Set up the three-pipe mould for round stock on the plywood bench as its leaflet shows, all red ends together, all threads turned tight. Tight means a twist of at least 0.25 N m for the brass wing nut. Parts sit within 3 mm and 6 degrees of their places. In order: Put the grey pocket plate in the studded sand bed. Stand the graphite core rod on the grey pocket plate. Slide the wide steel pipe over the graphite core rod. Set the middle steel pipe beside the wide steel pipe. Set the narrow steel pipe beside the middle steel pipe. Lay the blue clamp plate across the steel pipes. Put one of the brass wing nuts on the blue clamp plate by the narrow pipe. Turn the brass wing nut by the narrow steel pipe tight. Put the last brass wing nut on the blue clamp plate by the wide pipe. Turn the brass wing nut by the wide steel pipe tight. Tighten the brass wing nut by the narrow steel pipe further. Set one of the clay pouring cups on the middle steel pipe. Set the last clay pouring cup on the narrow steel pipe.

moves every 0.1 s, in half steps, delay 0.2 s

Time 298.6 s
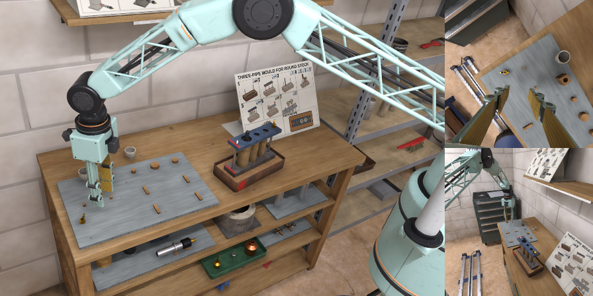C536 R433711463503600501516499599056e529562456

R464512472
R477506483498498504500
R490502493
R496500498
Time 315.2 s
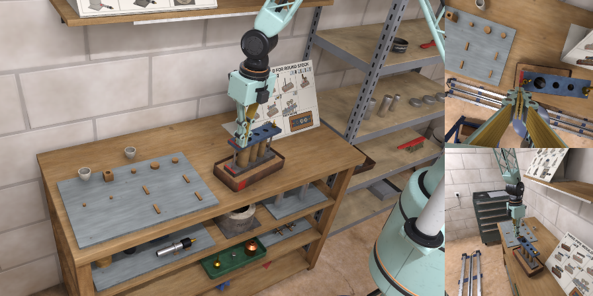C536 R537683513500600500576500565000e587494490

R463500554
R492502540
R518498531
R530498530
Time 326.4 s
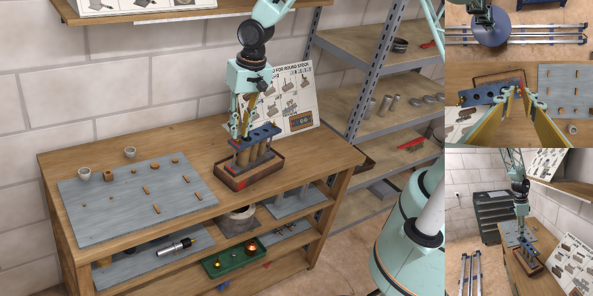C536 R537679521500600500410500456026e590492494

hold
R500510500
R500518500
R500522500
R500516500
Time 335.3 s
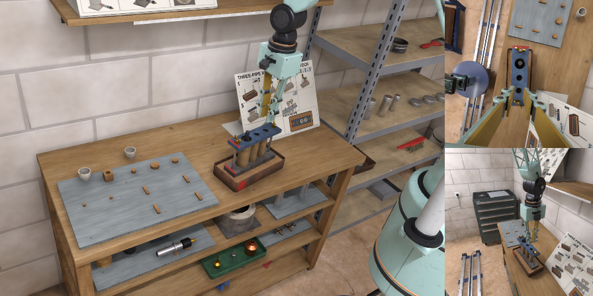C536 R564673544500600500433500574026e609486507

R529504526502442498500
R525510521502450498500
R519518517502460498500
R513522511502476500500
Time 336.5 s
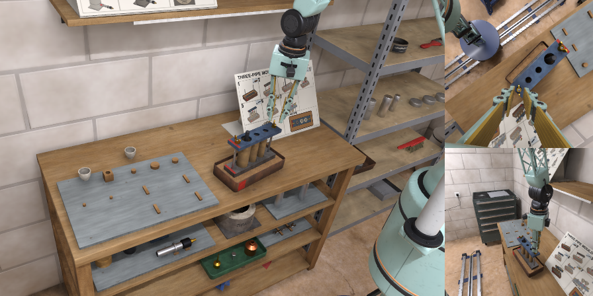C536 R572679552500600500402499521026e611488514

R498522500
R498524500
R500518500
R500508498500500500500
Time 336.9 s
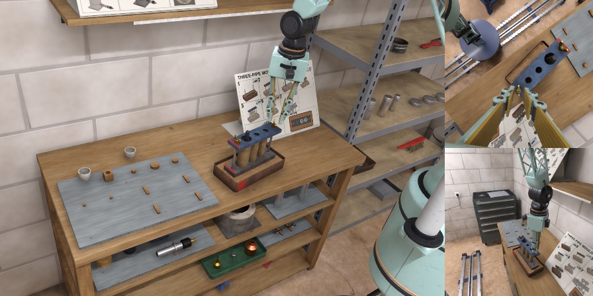C536 R572682552500600500402500521026e609491516

R500504500
hold
R502500500500500500474
hold
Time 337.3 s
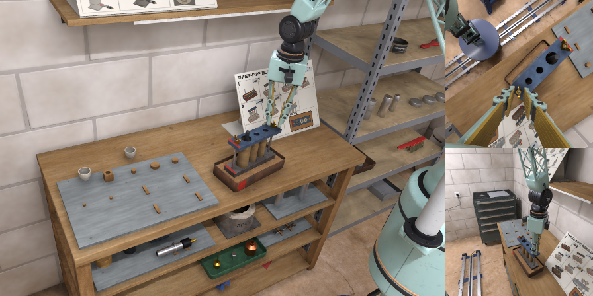C536 R572683551500600500402500521026e608492517

hold
hold
hold
hold
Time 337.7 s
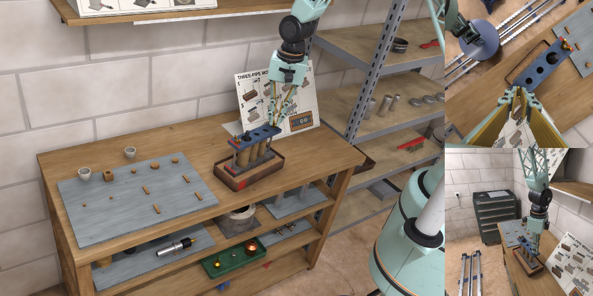C536 R572683551500600500402500521003e608492517

R500498500500506500500
R500498500500534500500
R500498500500564500500
R500498500500580500500
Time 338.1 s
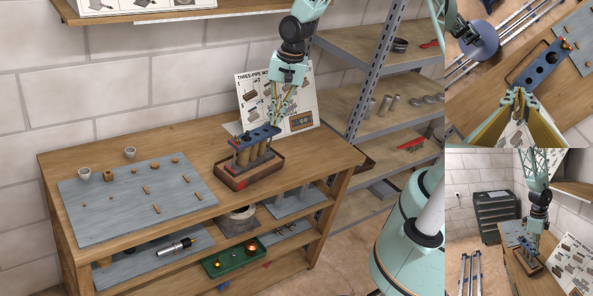C536 R572683551500600500405500530003e608492517

R500498500500584500500
R500498500500586500500
R500498500500586500500
R500498500500586500500
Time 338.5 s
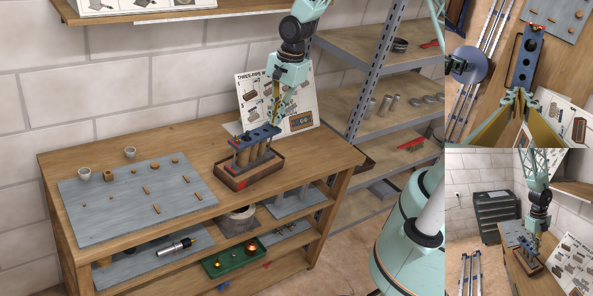C536 R572683551500600500439500579003e608492517

R500498500500586500500
R498498500500568500500
R498498500500536500500
hold
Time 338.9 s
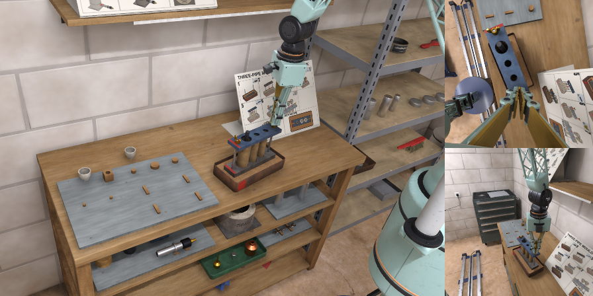C536 R572683551500600500491500600003e608492517

hold
R500498500500538500500
R500498500500572500500
R500498500500566500500
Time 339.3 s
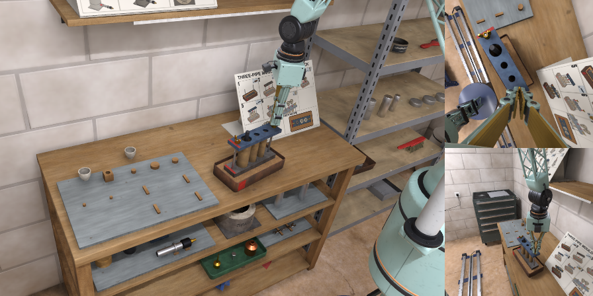C536 R572683551500600500504500600003e608492517

hold
R498498500500512500500
hold
hold
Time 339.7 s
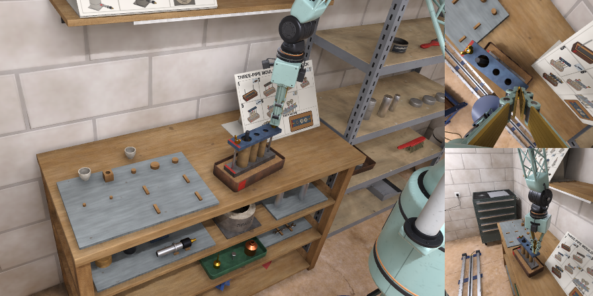C536 R572683551500600500530500595005e608492517

R500498500500506500520
hold
hold
hold
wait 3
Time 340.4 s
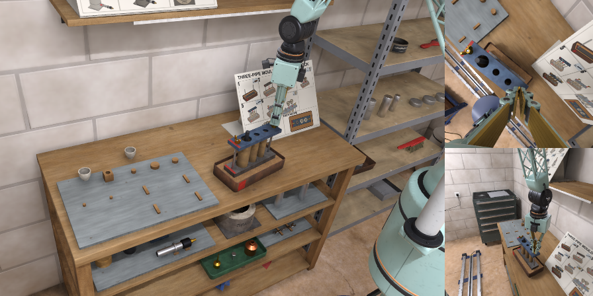C536 R572683551500600500530500595005e608492517

R500500500
hold
hold
R500498500500500500536
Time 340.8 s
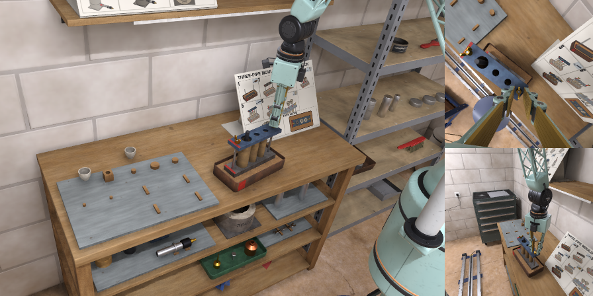C536 R572683551500600500532500595026e608492517

R500484500
R498466500
R492442496500498498500
R482428493498494498500
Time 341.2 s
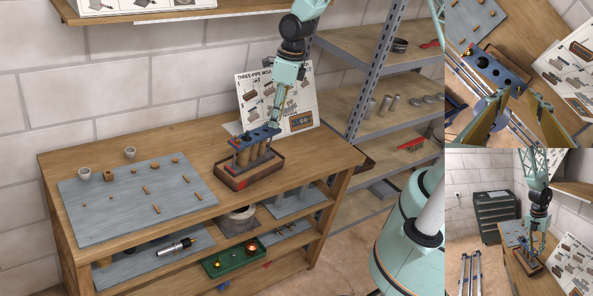C536 R572680551500600500532500595062e610489515

R455430484498484494500
R429444476498474492500
R406476469497468490500
R400502467497464488500
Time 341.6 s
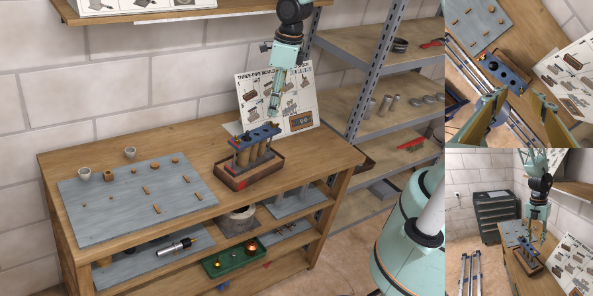C536 R563666548503600500522500598062e612484505

R398524467497464490500
R400536465499464490500
R404542465500466492500
R404546467500466494500
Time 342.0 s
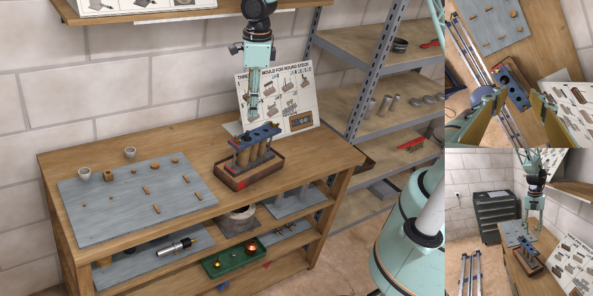C536 R543669541512599501496500600062e595492501

R404546467502466494500
R406544467504466494500
R404544467504466494500
R404546469504466496500
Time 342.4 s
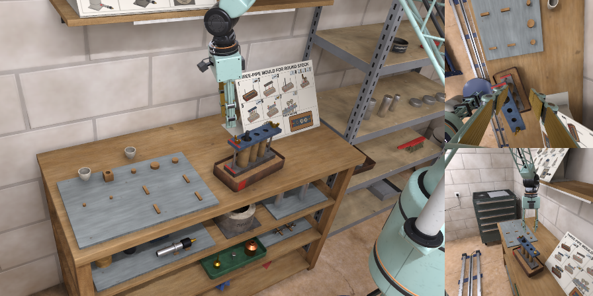C536 R523678534519598505472501596062e576505497

R404546471504466496500
R404546473506466496500
R403546477506466496500
R403546479506466496500
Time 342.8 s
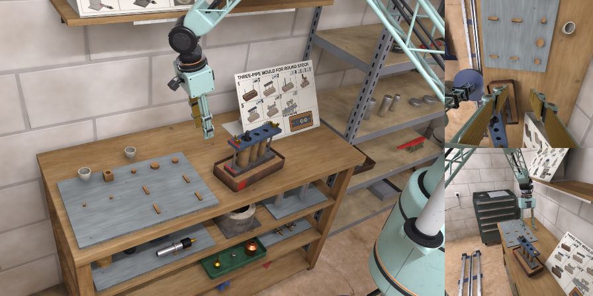C536 R502687528523597512449501586062e559520490

R403546483508464498500
R401548487510464497500
R402546495510466497500
R400546505510466499500
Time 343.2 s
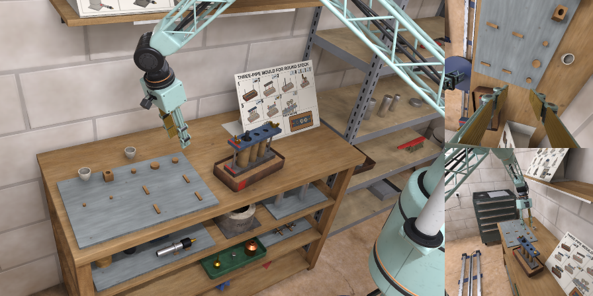C536 R482696524525594522429502571062e545537483

R403544523510466499500
R406540537510468501500
R410540547508470502500
R418536546508472502500
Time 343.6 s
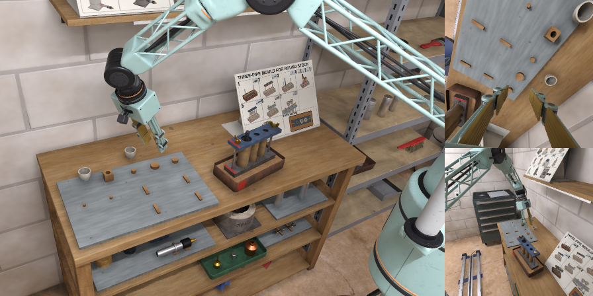C536 R461705528522592532415503552062e535556480

R430530540510474503500
R444526533510480503500
R461516524506486506500
R475512517504490506500
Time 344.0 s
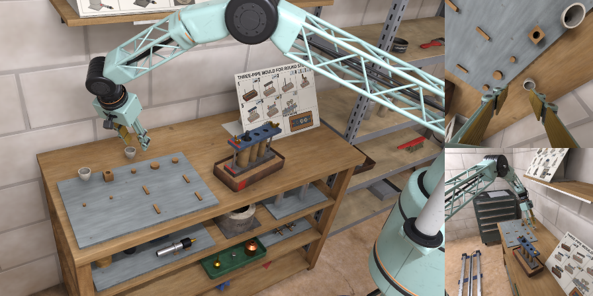C536 R446711536518590538407503538062e529573481

R489504511
hold
R500500502502498502500
hold
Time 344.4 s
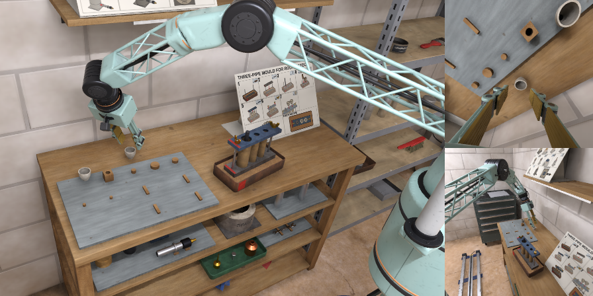C536 R443713538515590540406501534062e528575481

R498502500
R498512502
R498526500
R496538500
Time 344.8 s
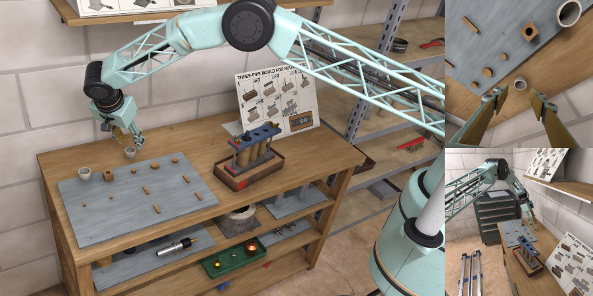C536 R443714538515590541406500533062e528575481

R496540500502498502500
R498534500
R500522500
hold
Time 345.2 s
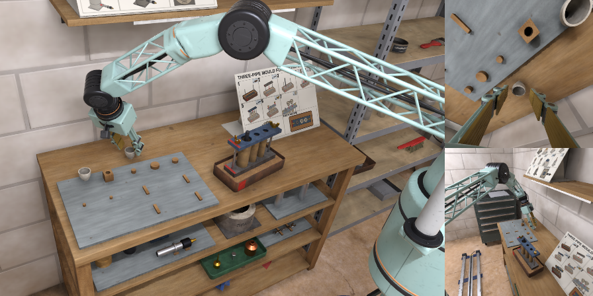C536 R442722538514590542405500533062e527581481

R500504500
hold
R500500500500500500460
R500500500500500500460
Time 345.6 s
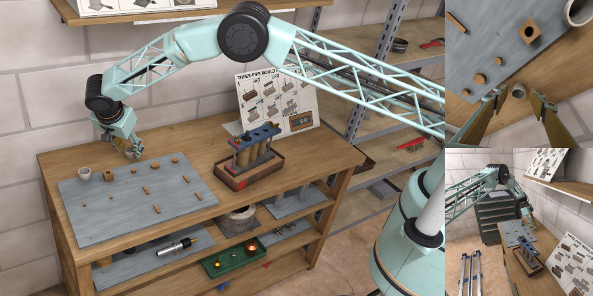C536 R442723538514590542405499532062e526581481

R500500500500500500460
R500500500500500500460
R500500500500500500460
hold
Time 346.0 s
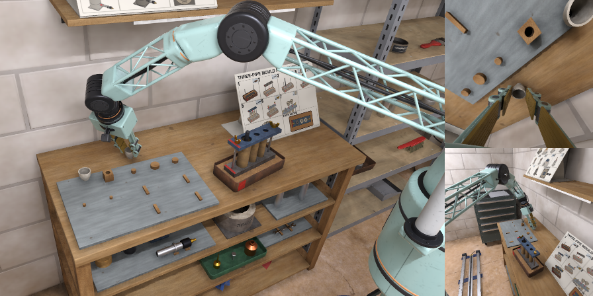C536 R442723538514590542405499532039e526581481

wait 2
R500484500
R506466502
R530450502500504500500
R560446507498510500500
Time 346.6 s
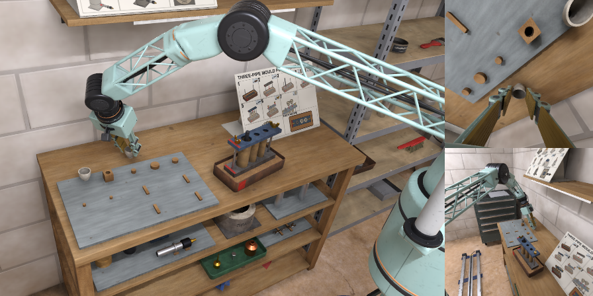C536 R443720538513590542405499532039e527578481

R587448511498512498500
R601452513498514496500
R607458512498516496500
R607458512498518494500
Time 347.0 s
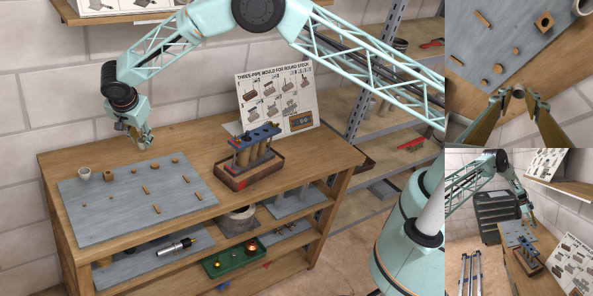C536 R459709540514590542408497538039e535557483

R605458512498518494500
R605458514498518494500
R605458514498518494500
R605458512498518494500
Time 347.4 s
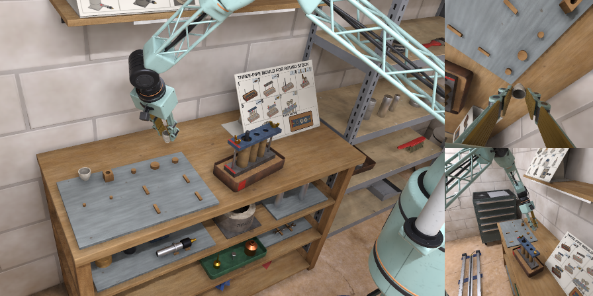C536 R481701543518590540412497548039e545539486

R605460512498516494500
R605458510500516494500
R607458510500518494500
R607458508498518494500
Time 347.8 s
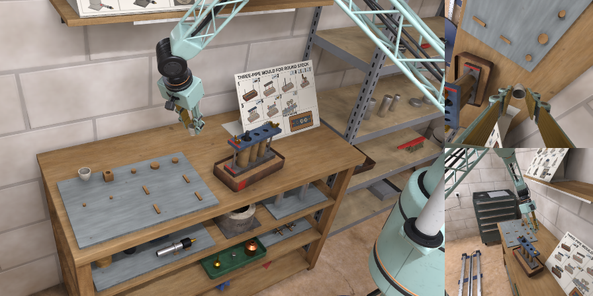C536 R503692545523590537418497557039e556524489

R606458504498516496500
R606460500498516496500
R606460492500516494500
R601460482500516494500
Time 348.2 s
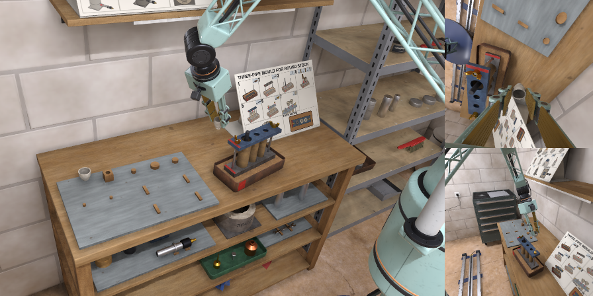C536 R526683546526590534424497565039e568511492

R594462469500516494500
R588466459498516494500
R570484460498512494500
R552502469498510496500
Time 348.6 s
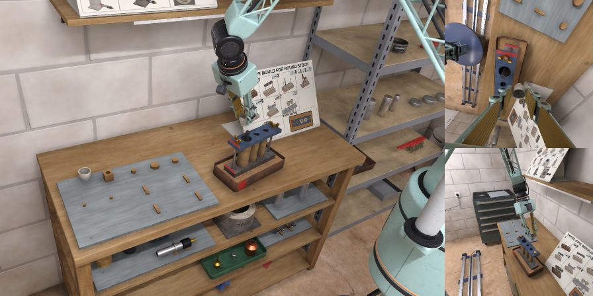C536 R547675540530590532431497572039e579499489

R527518483
R510522493
R498514500
hold
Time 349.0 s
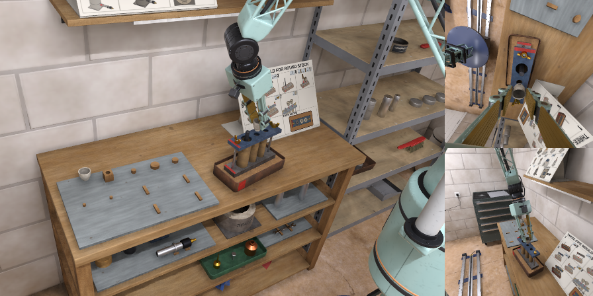C536 R554677535532590530434499575039e580498488

R500500500
hold
hold
hold
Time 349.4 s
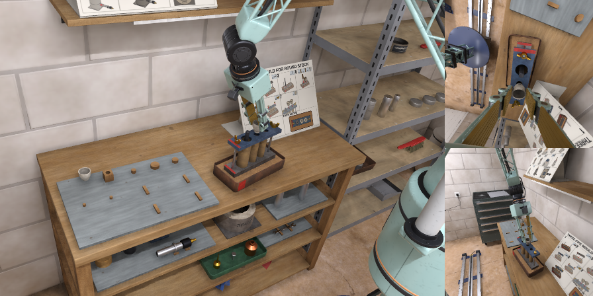C536 R554678536532590529434499575039e579499489

R500506500
R502512500498500498500
R502516500
R500514500
R500512500
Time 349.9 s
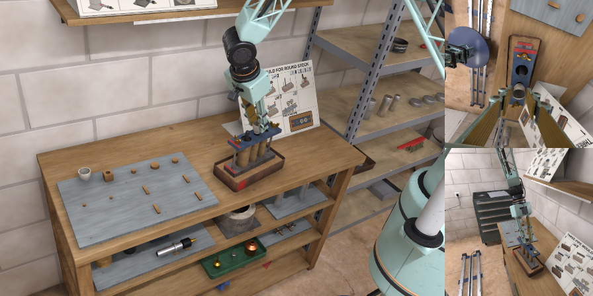C536 R554680536533590529434500575039e578500490

R500512500
hold
hold
hold
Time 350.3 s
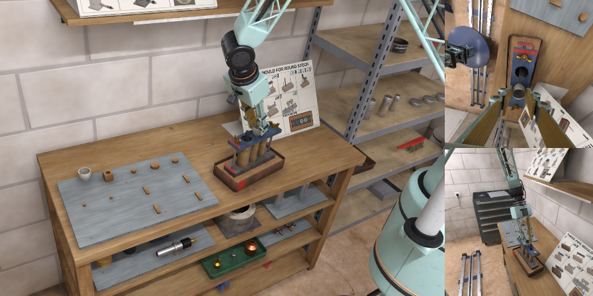C536 R554682536533590529434500575039e576502490

R500502500500500500513
hold
hold
hold
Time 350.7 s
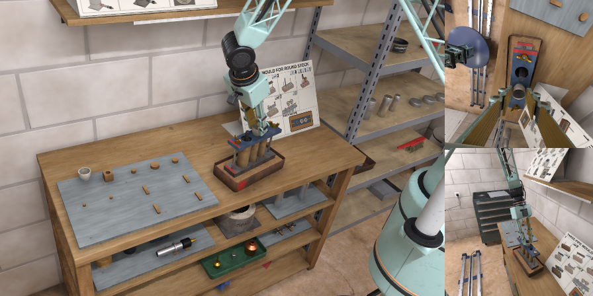C536 R554682536533590529434500575039e576502490

hold
hold
hold
hold
R500482500
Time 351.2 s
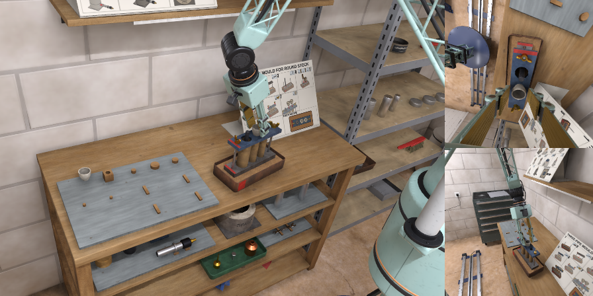C536 R554683536533590529434500575052e576502490

R498464498500500500510
R483444491
R463438482498498502500
R434460468496496502500
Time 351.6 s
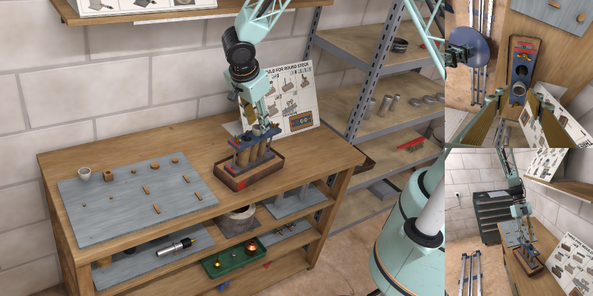C536 R553676535533590529434500575056e580498488

R412488459496496502500
R399518453498496500500
R399528453496494502500
R401532453496494504500
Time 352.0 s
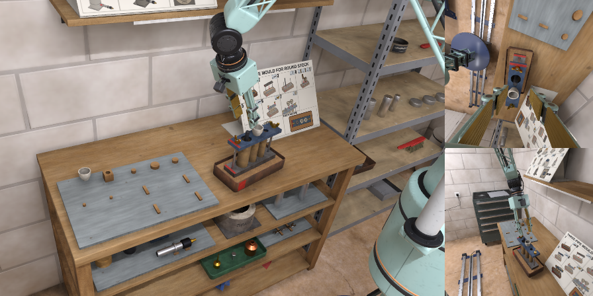C536 R536671527531591528432500573062e576499481

R401536455496494506500
R401536453496494506500
R401534451496494508500
R401534453494494508500
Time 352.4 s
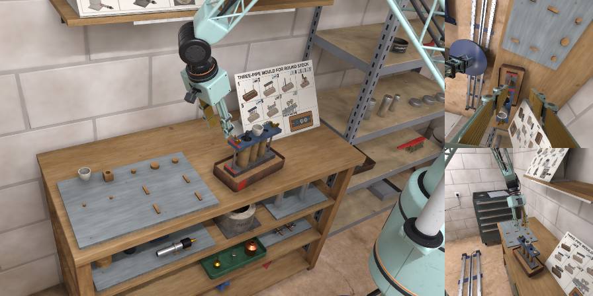C536 R515678517528592527429501571062e564509476

R403536453494494508500
R401536455496494506500
R401536455496494506500
R398536457494492508500
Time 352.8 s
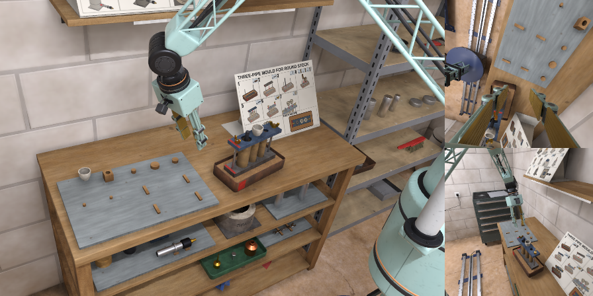C536 R495685507525593526427501568062e553521471

R400536461494492508500
R398534461496494508500
R396536464496494508500
R394538468496494508500
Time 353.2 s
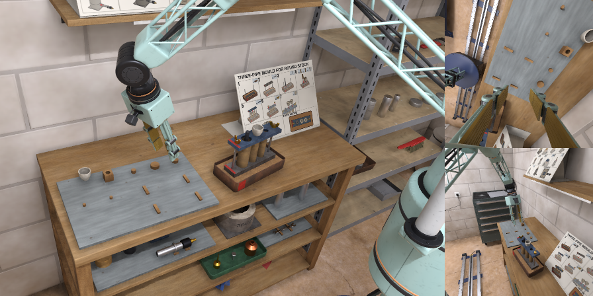C536 R473691499522595524424502565062e543534466

R397538476496494508500
R393538482496494508500
R391536490494492508500
R392536506496492508500
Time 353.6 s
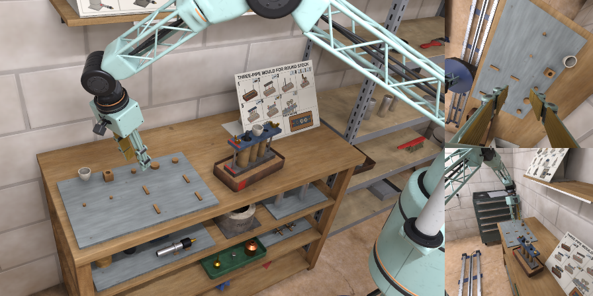C536 R451698493520596522421502562062e533553463

R395534520496494508500
R407532525496496508500
R415528527498496508500
R429524524498496508500
